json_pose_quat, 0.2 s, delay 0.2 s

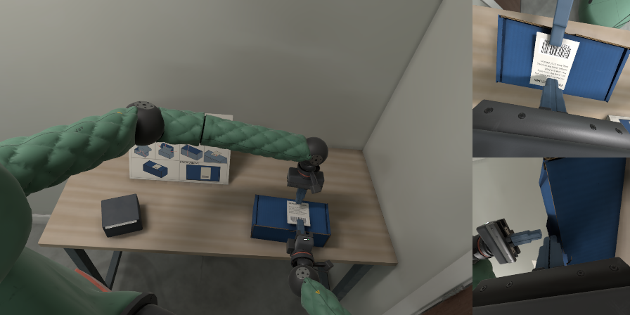R 665 -328 958, 96 24 -18, -17 -4 -98, 0. L 740 -302 984, -17 -4 -98, -23 97 0, 0. Base. Camera 65 -263 1882, 64 19 -75, 35 -93 7
{"right": {"position": [0.665, -0.328, 0.958], "rotation": [0.506, -0.603, 0.473, -0.395], "gripper": 0.000}, "left": {"position": [0.740, -0.302, 0.984], "rotation": [0.087, 0.117, -0.989, 0.012], "gripper": 0.000}, "base": [0.000, 0.000, 0.000]}

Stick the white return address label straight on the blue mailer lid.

{"right": {"position": [0.666, -0.328, 0.959], "rotation": [0.504, -0.602, 0.476, -0.397], "gripper": 0.014}, "left": {"position": [0.741, -0.305, 0.954], "rotation": [0.085, 0.118, -0.989, 0.010]}, "base": [0.000, 0.000, -0.001]}
